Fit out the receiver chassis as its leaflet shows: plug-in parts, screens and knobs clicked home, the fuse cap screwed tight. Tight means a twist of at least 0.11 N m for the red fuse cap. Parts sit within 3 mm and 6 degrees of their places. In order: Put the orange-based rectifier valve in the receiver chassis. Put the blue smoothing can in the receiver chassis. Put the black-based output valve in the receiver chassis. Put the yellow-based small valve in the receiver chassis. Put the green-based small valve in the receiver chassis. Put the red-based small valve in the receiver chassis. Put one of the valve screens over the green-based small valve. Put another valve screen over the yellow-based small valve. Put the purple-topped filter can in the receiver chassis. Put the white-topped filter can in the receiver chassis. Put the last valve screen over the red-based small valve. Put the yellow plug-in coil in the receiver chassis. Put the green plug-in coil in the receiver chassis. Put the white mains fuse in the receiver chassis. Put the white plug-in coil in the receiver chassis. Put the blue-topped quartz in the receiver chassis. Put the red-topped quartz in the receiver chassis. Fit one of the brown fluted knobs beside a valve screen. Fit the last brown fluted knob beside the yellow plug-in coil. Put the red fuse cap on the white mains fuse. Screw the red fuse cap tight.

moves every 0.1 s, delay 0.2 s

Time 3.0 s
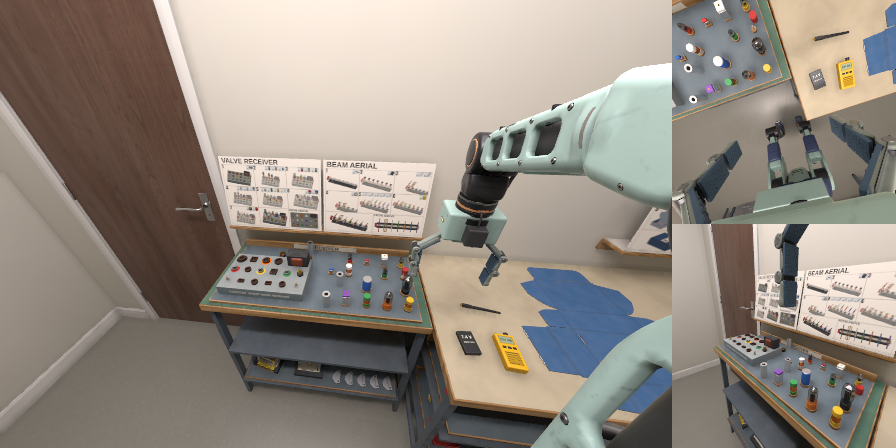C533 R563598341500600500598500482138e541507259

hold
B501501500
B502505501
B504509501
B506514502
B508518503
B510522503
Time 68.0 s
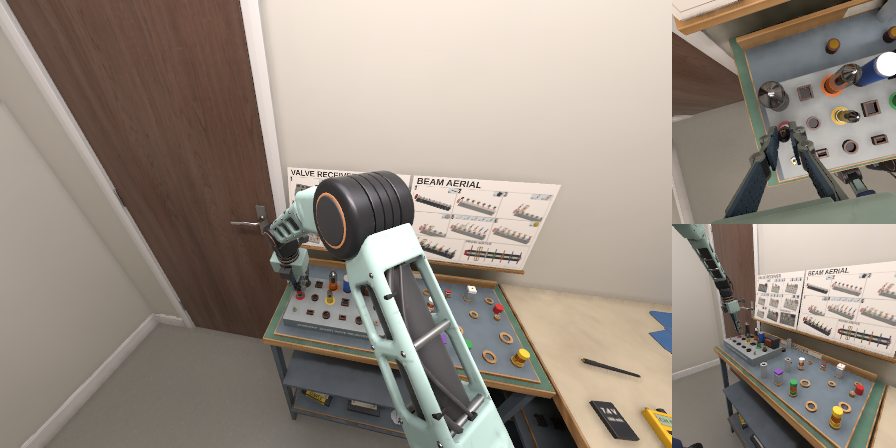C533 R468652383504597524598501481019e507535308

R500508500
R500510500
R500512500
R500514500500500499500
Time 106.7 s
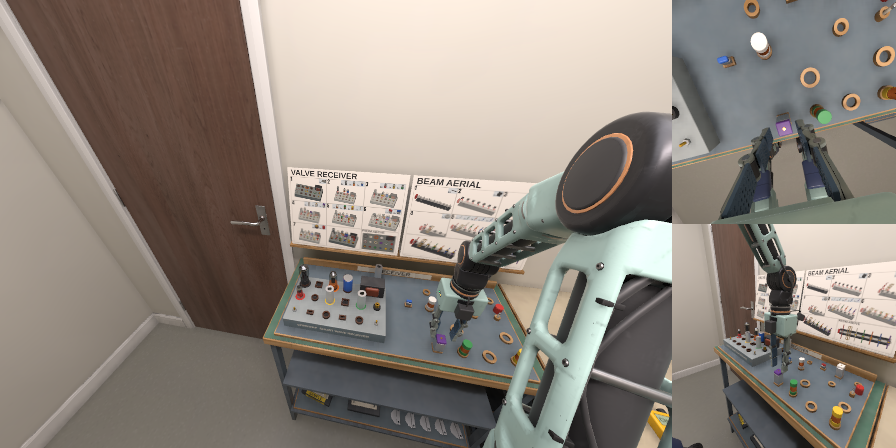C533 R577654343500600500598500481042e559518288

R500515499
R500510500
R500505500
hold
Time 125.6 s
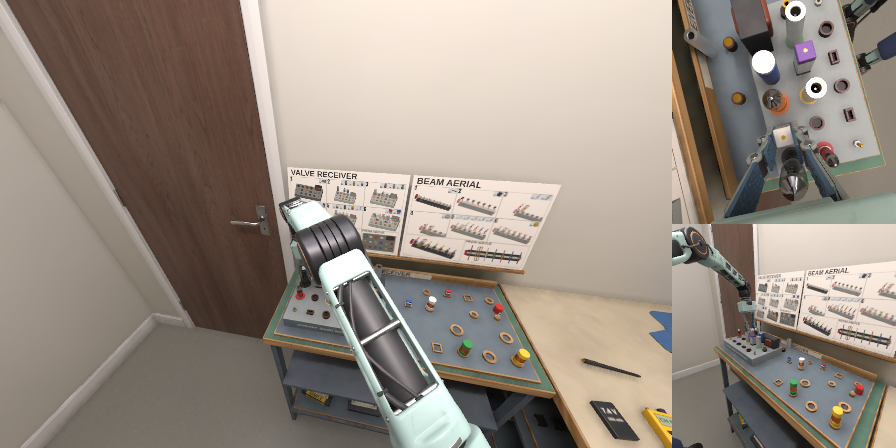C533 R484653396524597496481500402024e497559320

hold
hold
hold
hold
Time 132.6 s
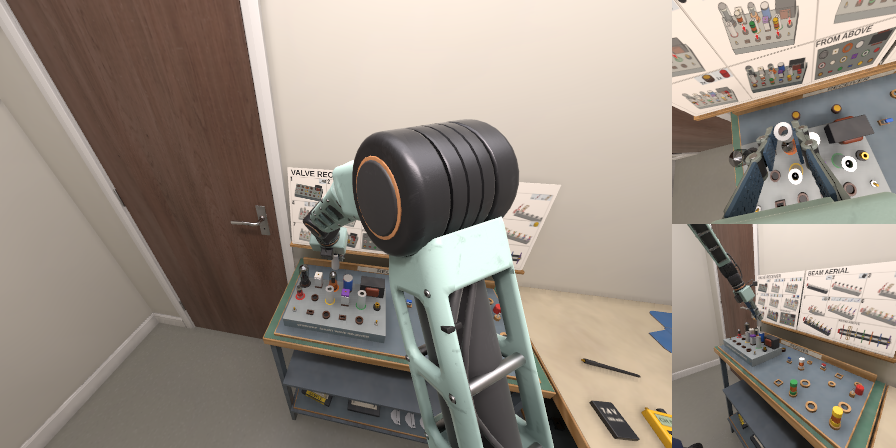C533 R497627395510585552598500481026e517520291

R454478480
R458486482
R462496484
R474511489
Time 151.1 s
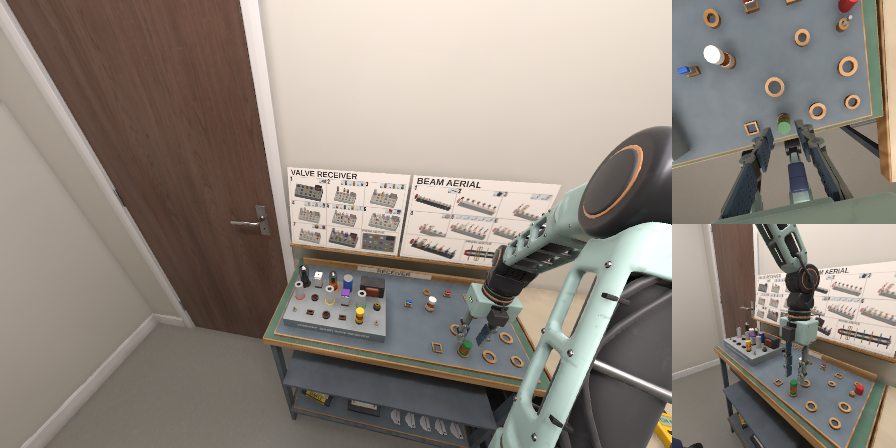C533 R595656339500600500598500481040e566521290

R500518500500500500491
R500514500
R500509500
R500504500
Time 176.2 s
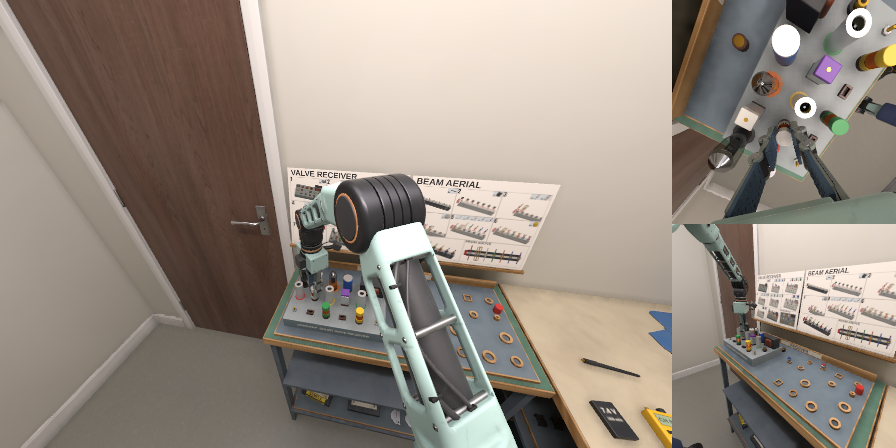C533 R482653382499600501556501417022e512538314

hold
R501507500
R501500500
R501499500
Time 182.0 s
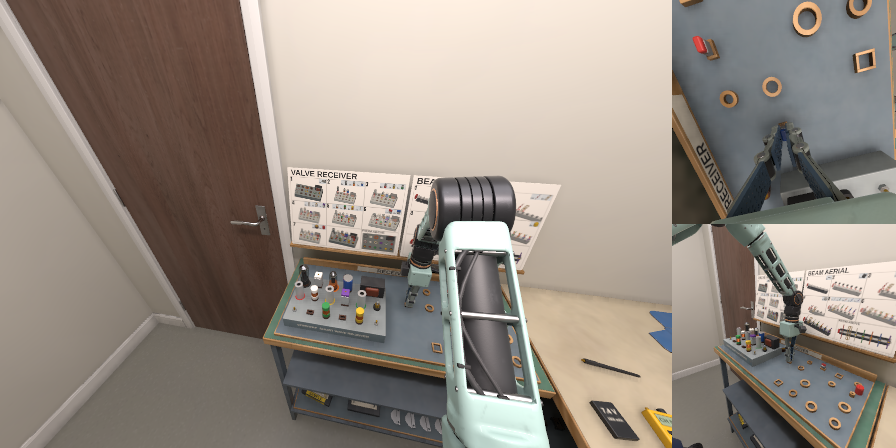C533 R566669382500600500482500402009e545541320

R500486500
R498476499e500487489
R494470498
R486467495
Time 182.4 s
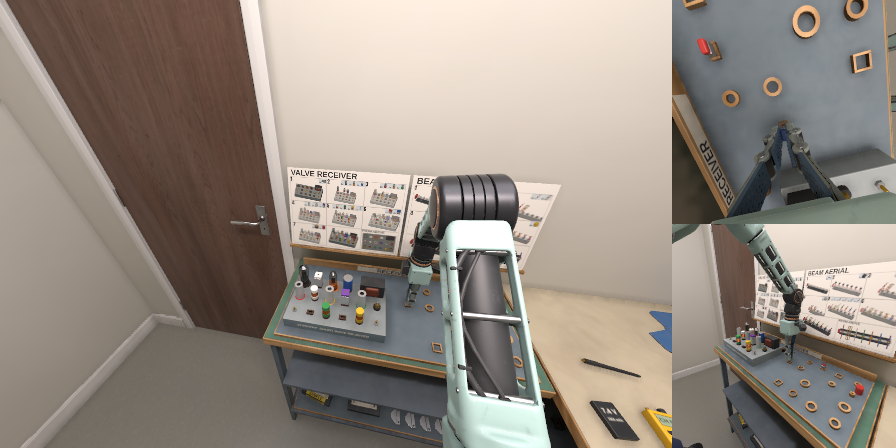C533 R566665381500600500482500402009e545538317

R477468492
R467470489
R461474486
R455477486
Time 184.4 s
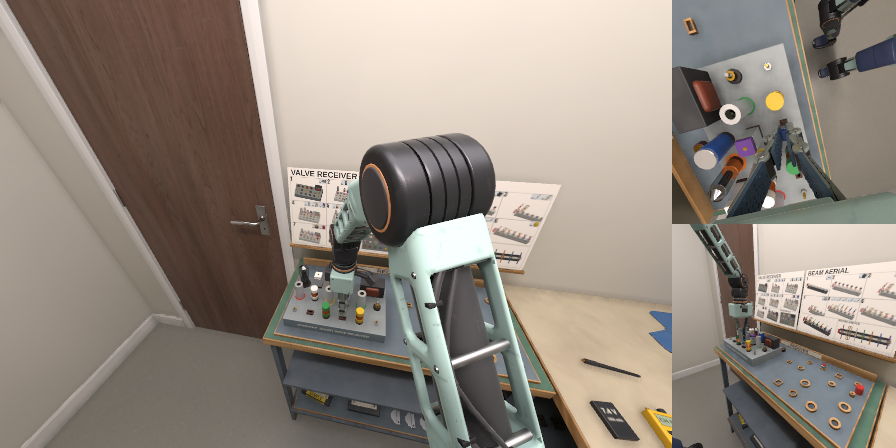C533 R505654361500600500482500402009e518524299

hold
R501502499
R501505499
R500506499
R500506500
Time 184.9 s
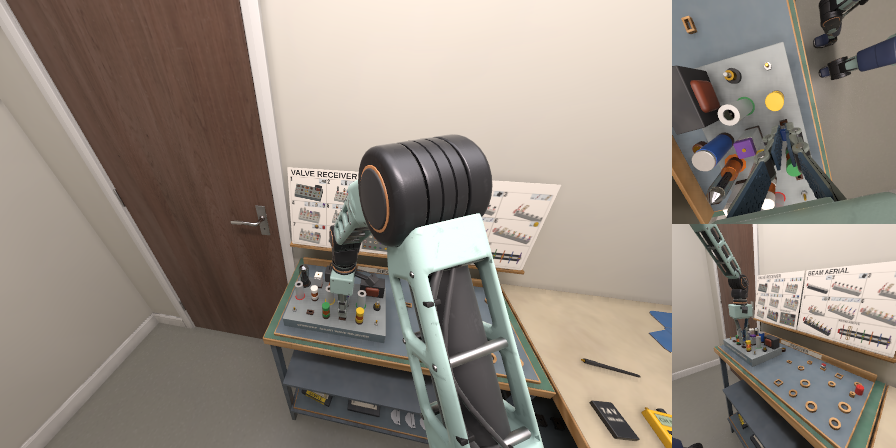C533 R506654361500600500482500402009e518524299

R500505499
R500503499
R501504500
hold
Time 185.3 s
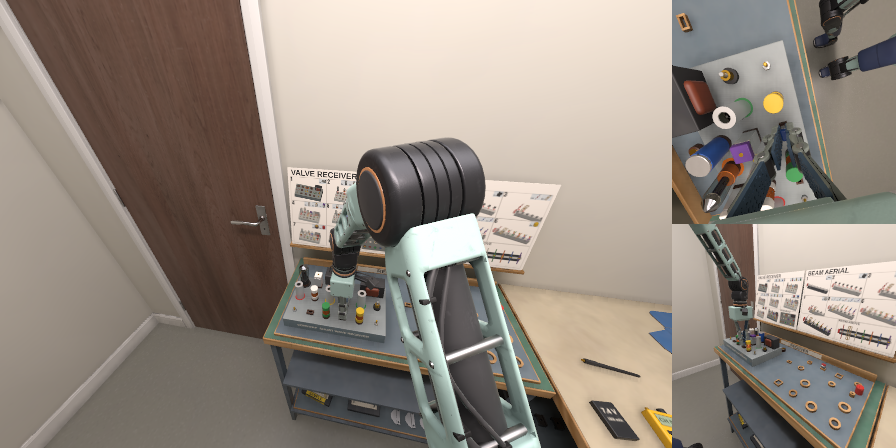C533 R506656361500600500482500402009e518525300

R501502501
R501502501
R500503501
R500505501
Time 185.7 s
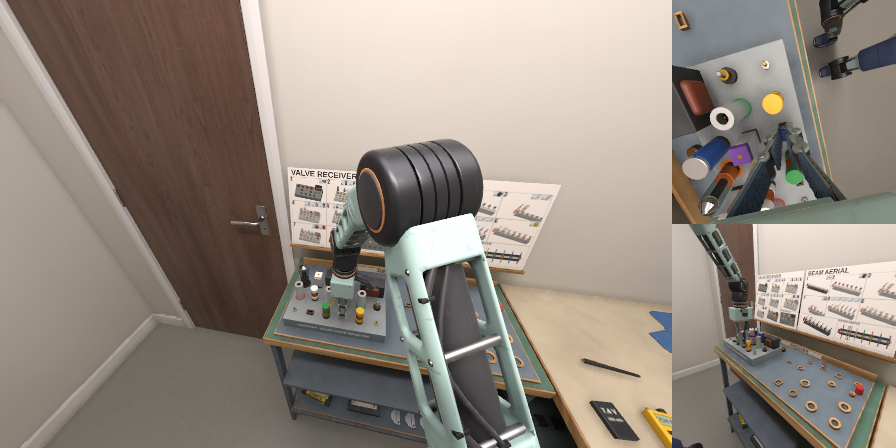C533 R506657361500600500482500402009e518525301

R500508500
R500512500
R501512500
hold
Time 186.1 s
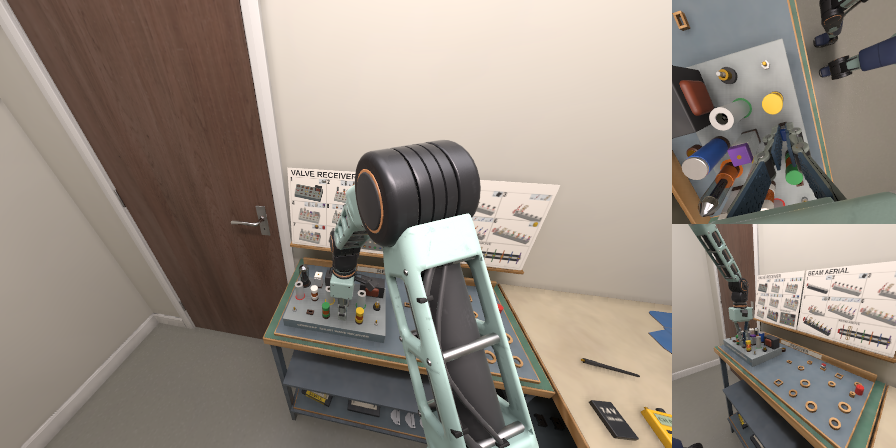C533 R505658362500600500482500402009e517526302

hold
R501505500
R501500500
R501499500
hold
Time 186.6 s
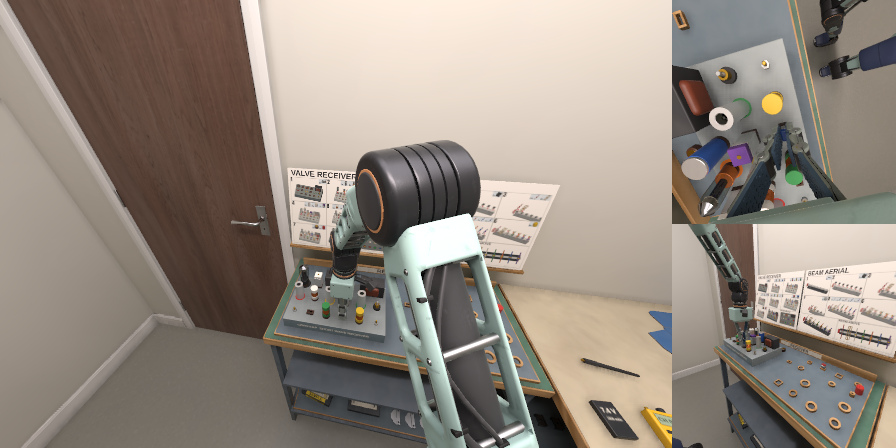C533 R505657361500600500482500402009e518525301

hold
R501499500500500500510
R501499500500500500509
R501500500
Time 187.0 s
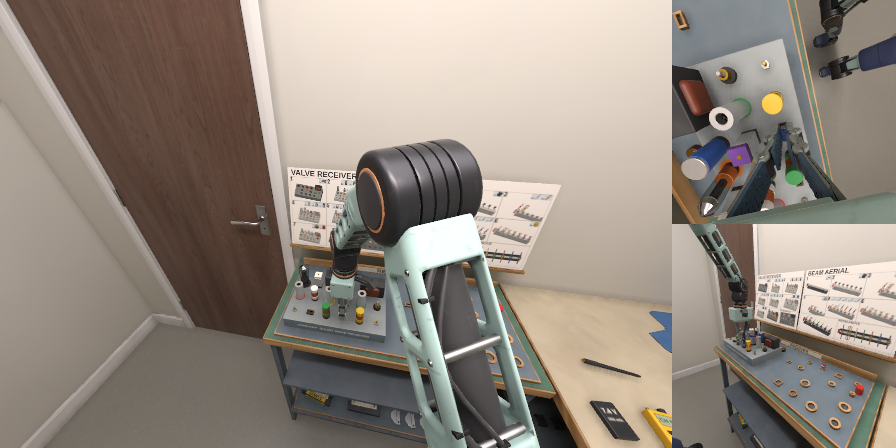C533 R506658361500600500482500402009e518525301

R499500500
hold
hold
hold
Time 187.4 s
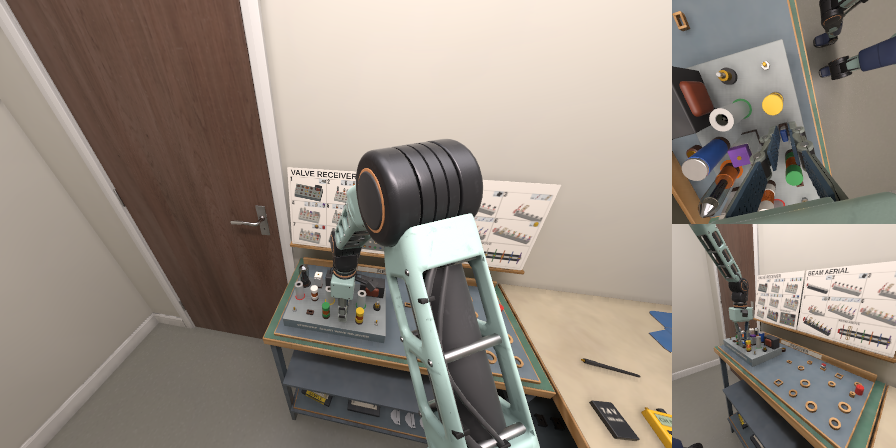C533 R506658361500600500482500402018e518525301

R500492500
R501483500
R506473501
R512468502
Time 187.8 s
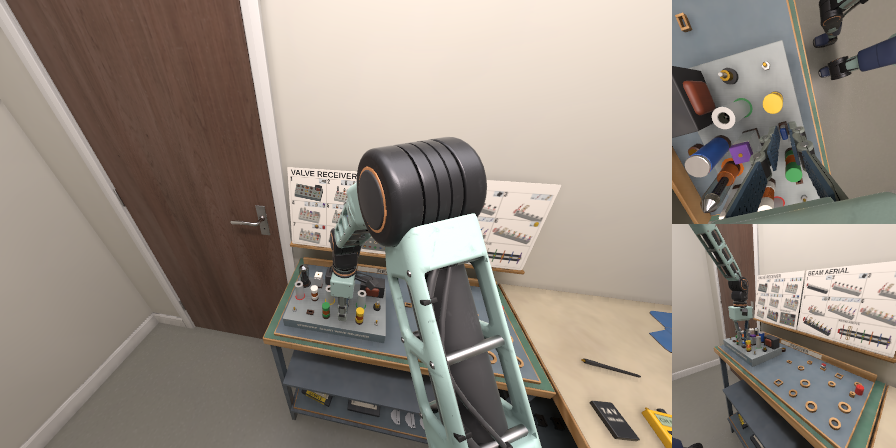C533 R506654361500600500482500402018e518524299

R525470504500497499500
R536478505500493499500
R542486506501488498500
R541493506501484498517
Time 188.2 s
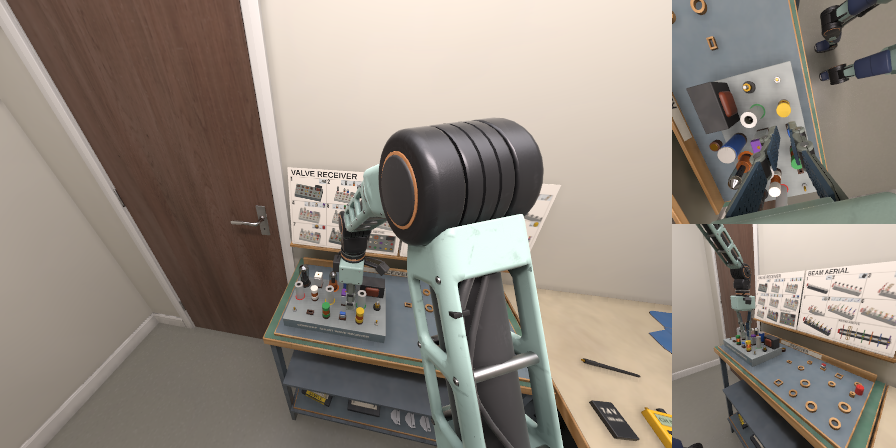C533 R516642363501600501487501401018e524519293

R540496506502482497500
R540499506502482497500
R538500505502482497500
R537501506502482497500
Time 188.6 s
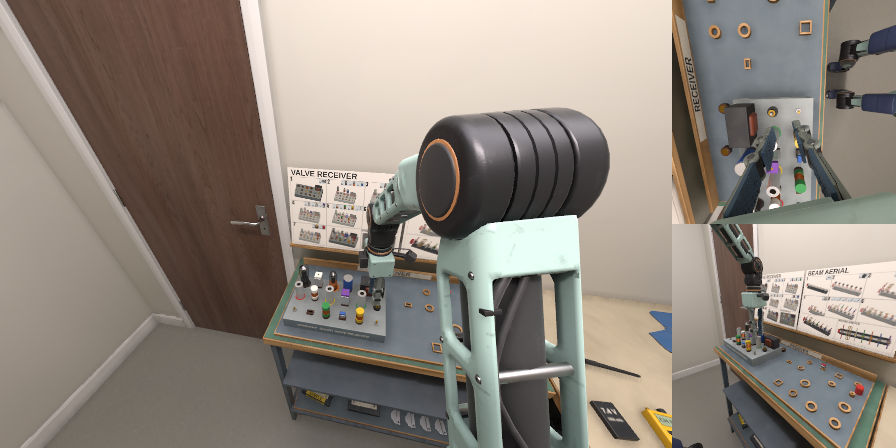C533 R534640365504600504512503401035e531518292

R538501506502481497500
R538502506501482497500
R538502506502482497500
R538502506502482497500
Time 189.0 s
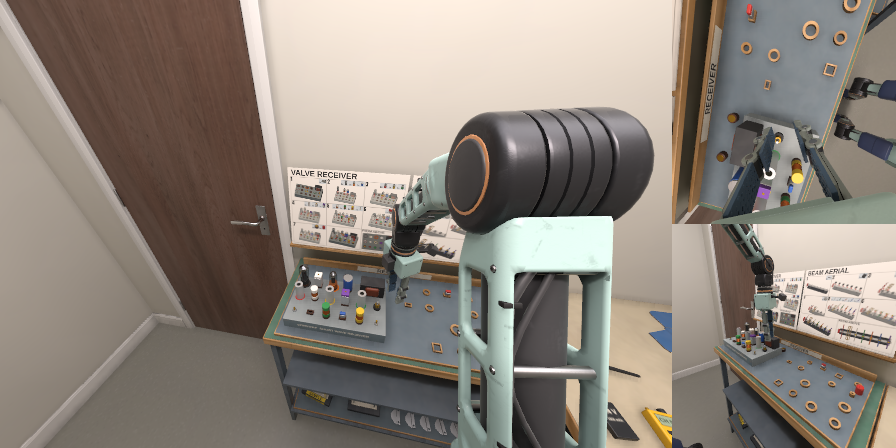C533 R550640367506600508539505408035e537518293

R538502505502482497500
R537502506502482497500
R538502506502482497500
R538503506502482497500
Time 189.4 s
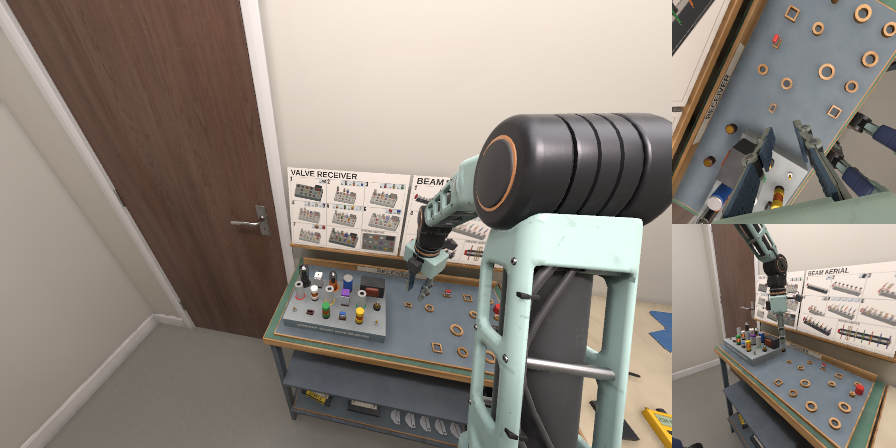C533 R566641370507599513563505422035e545519294

R537504508502482497500
R536504509502482498500
R537506510502481498500
R537508511502481497500
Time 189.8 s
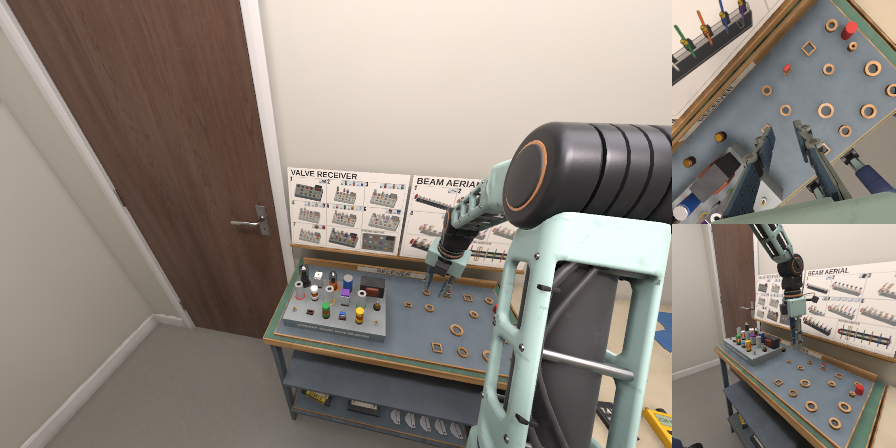C533 R581642373507598516579504439035e552520295

R534510514502482497500e529514507
R532512517502483497500
R529517521502484497500
R522521524502486498500
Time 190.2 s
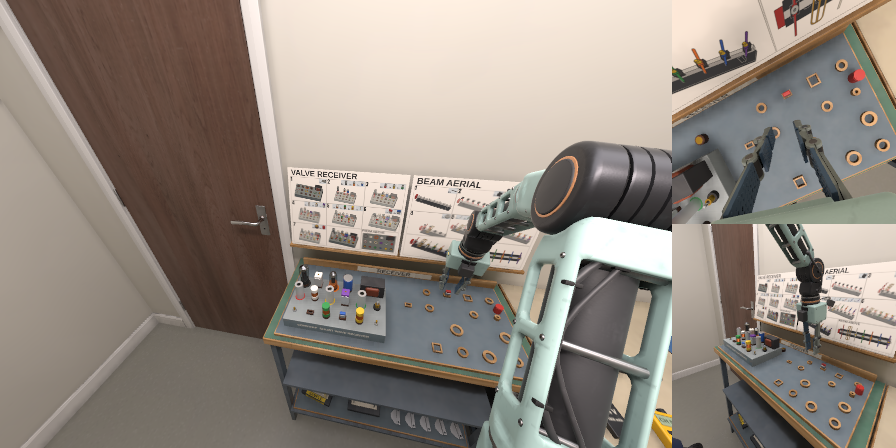C533 R598647379505598521594502467035e567527299

R514524526502491499500
R508525524501495499500
R502520518
R501513510501500499500
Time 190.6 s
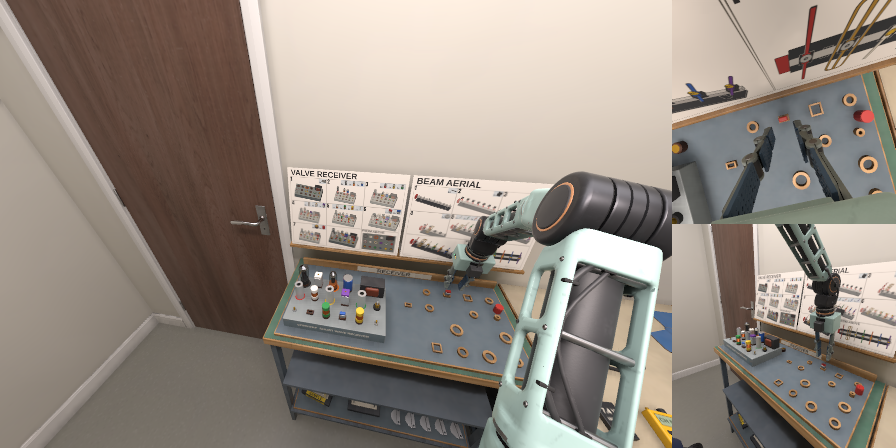C533 R605656390504597523598501481035e575538307

R501506504
hold
hold
hold
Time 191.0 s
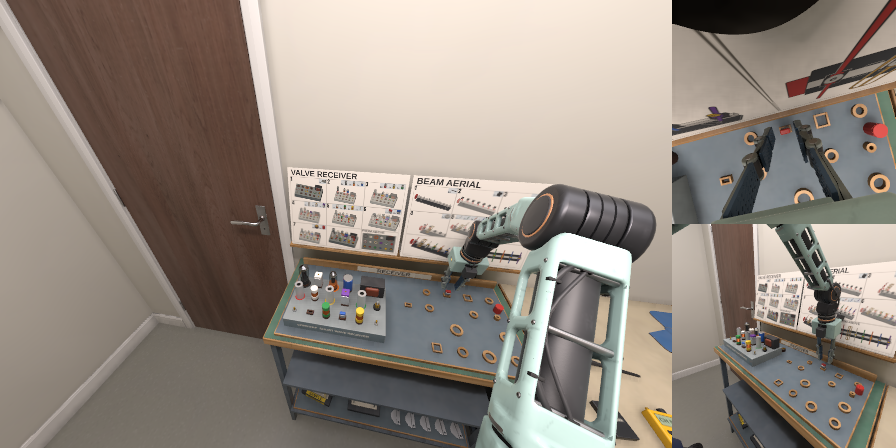C533 R605660392504597524598500481035e575542310

R500509500
R500518500500500500491
R500519500
R499514499
R499507499
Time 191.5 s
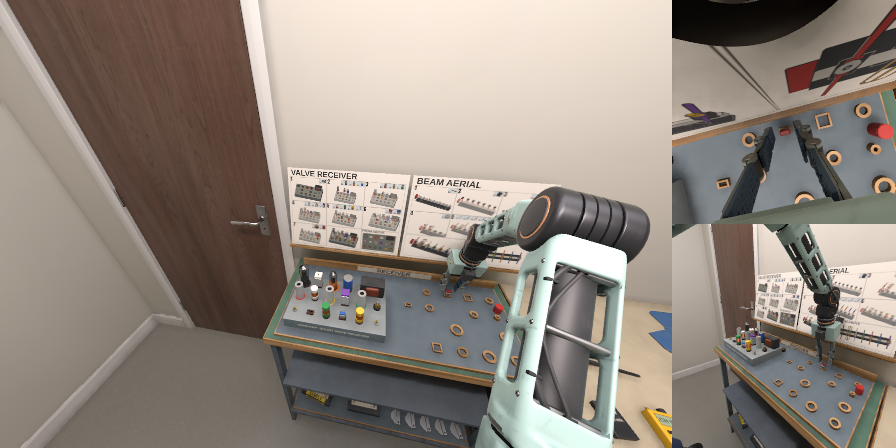C533 R605665392504597524598500481030e576544312

R500503500
hold
R500500500500500500483
hold
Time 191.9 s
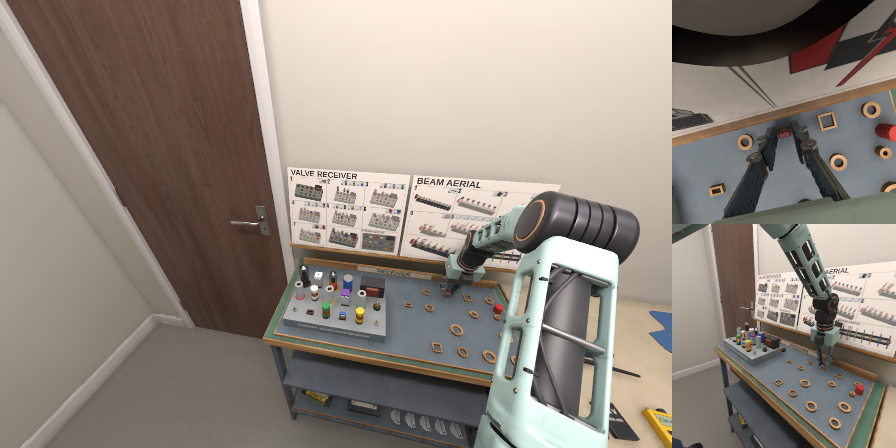C533 R605668392505597524598500481026e577545312

hold
hold
hold
hold
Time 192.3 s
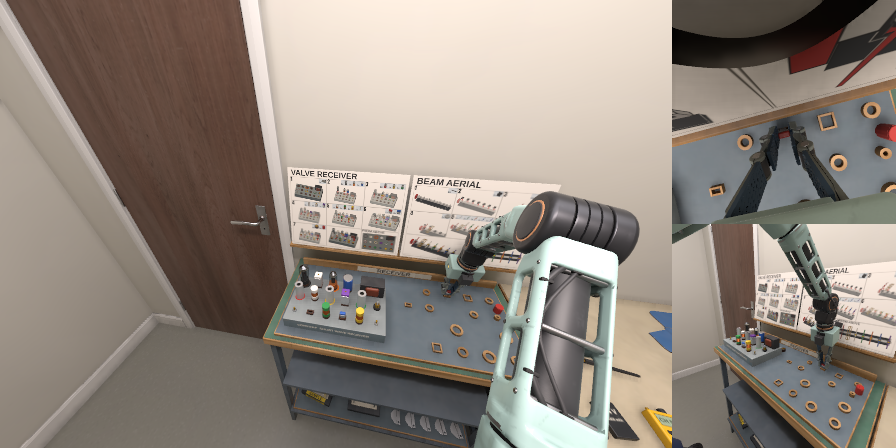C533 R605668392505597524598500481018e577545312

hold
hold
R500494500
R500486498
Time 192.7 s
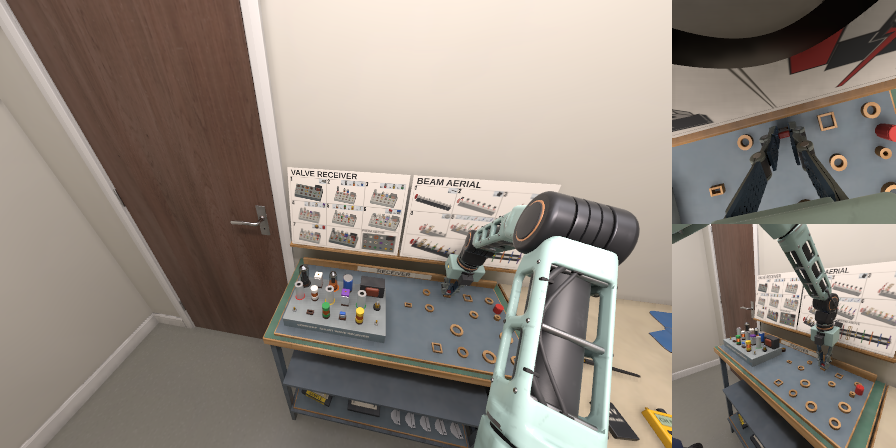C533 R605668392505597524598500481018e577545312

R498475492
R496468487
R488468484
R478471484
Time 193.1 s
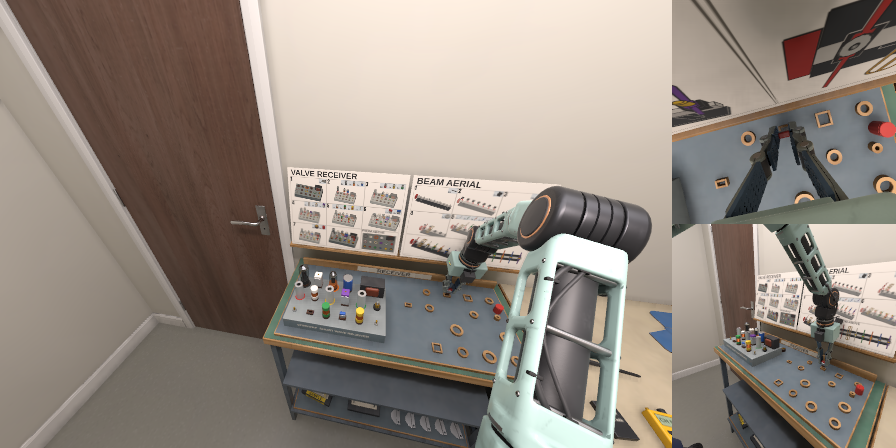C533 R605662391505597524598500481018e575541309

R465476485
R456480486
R450484488
R449487490
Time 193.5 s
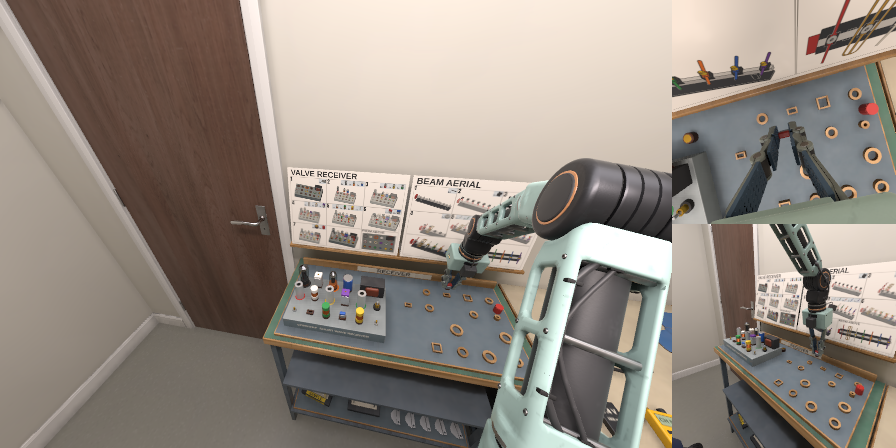C533 R593648383505597524598500481018e565527299

R446490492
R446492492
R446493493
R447493493
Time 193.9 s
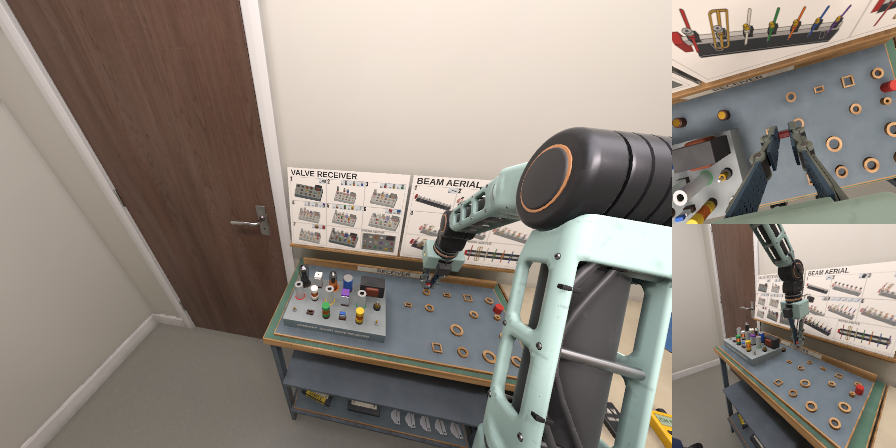C533 R570643379505597524598500481018e552520294

R446492493
R445492492
R446493492
R446493492
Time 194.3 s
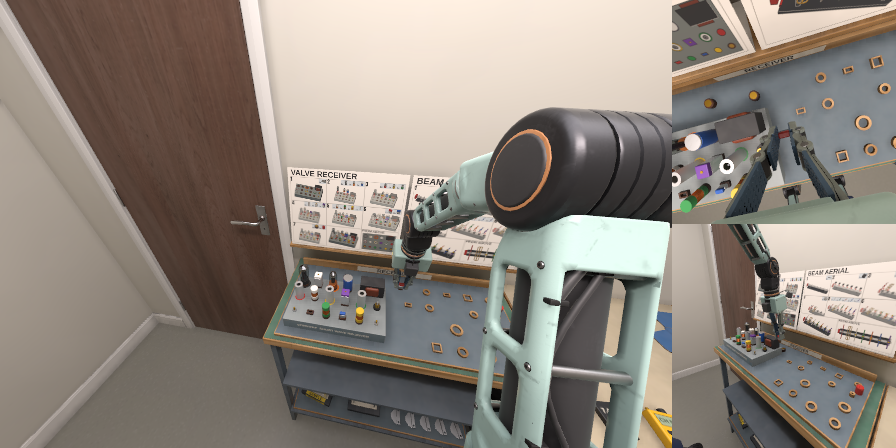C533 R547640376505597524598500481018e542516290

R447492493
R445493492
R446493492
R447493493
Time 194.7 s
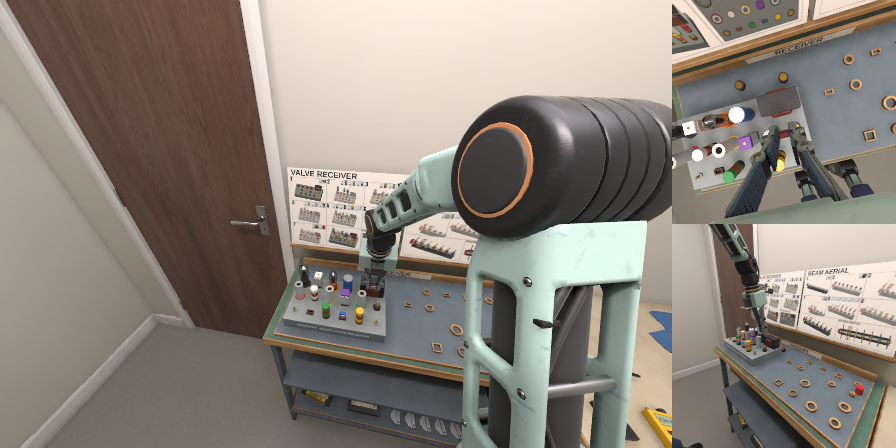C533 R523636372505597524598500481018e532515287

R447495493
R445498492
R447503492
R452509493
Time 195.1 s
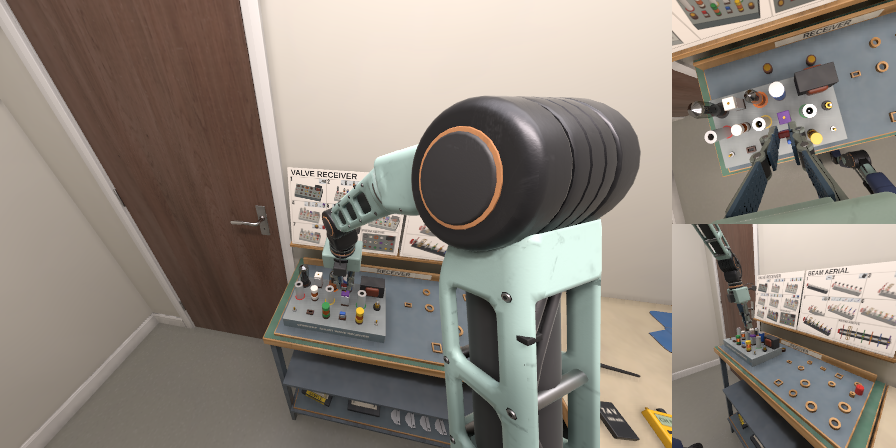C533 R500634369505597524598500481018e524516287

R460518495
R471526496
R485532498e488512516
R495533499
